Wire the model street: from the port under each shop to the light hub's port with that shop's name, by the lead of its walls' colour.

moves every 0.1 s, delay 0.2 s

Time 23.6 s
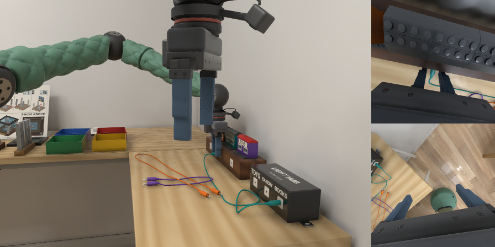C510 R502520351500600500470500405110e425480251 L526573512502600501521500402029e419470563

L492481474500513499500
L492485460500520499500
L492492448500526500500
L493497441500530500500
L493498437500532500500
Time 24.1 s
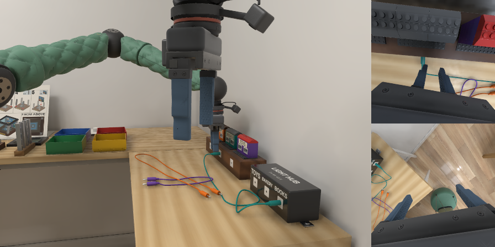C510 R502520351500600500469500405110e425480250 L524567499503600500498500400029e422465560

L493498436500533500500
L493498437499532499500
L493498436499532499500
L493499439499530500500
L494501445499525500500
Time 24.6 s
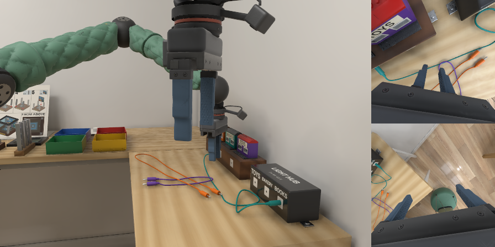C510 R502520351500600500470500405110e426480251 L521567466503600499443501418029e438456545

L495504455499518500500
L496506467499511500500
L497505481
L497502492
L498499497500500499500
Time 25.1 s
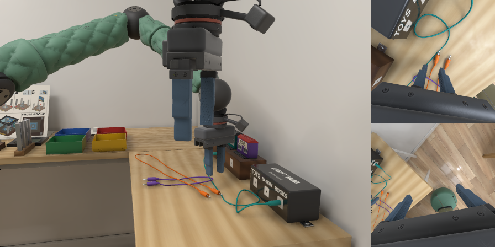C510 R502520351500600500470500405110e426480251 L519570443502600498418500442029e450452531

hold
hold
hold
L499504500
L500510500501500501500
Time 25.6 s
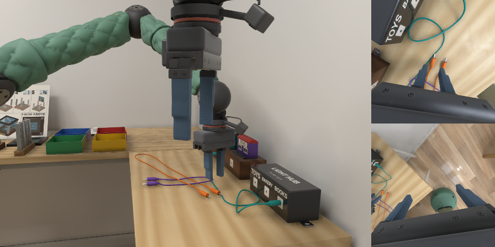C510 R502520351500600500470500405110e426480251 L518570441502600498418501443029e450452531

L500519500502500502500
L500525500
L500520500501500501500
L499509500
L498501499
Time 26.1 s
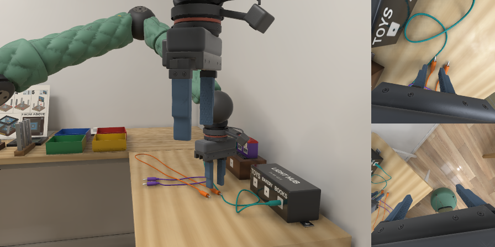C510 R502520351500600500470500405110e426480251 L519580441500600499418500443029e455455527

hold
L498499500
L499499500500500500471
hold
hold
